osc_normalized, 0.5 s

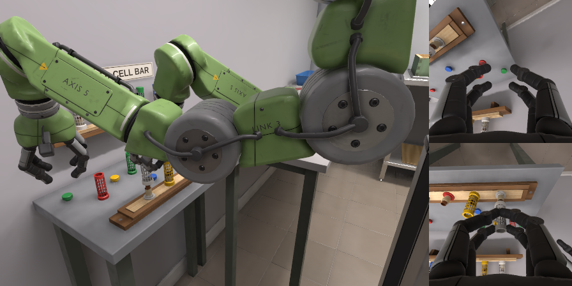R 451 149 926, 44 0 -90, -1 100 0, 0, tips 19 -7 141, 18 4 142, -18 16 146, -18 -16 146. L 563 295 940, 30 -16 -94, 49 87 0, 33, tips 19 24 146, 18 -24 146, -18 -24 146, -18 24 146. Base. Camera 29 509 1191, 51 -77 -38, -83 -55 -1

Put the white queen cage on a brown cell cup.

[0.000, 0.000, 0.000, 0.000, 0.000, 0.000, 1.00, 0.001, 0.066, -0.034, 0.000, -0.081, -0.055, 0.000, -0.072, -0.051, 0.000, 0.065, -0.045, 0.000, 0.000, 0.000, 0.000, 0.000, 0.000, 0.49, 0.000, 0.000, 0.000, 0.000, 0.000, 0.000, 0.000, 0.000, 0.000, 0.000, 0.000, 0.000, 0.000, 0.000, 0.000]
